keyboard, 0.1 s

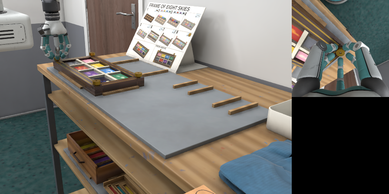R -385 298 1295, 0 100 -1, -38 1 92, 33, tips 0 -25 147, 23 -8 146, 14 20 147, -15 20 146, -24 -8 146. Base. Camera 369, 0 36 93, 100 0 0

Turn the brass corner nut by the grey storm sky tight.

> d2 r11 s3 z9 thumb 0 -4 0 index 3 -1 0 middle 2 3 0 ring -2 3 0 little -3 -1 0
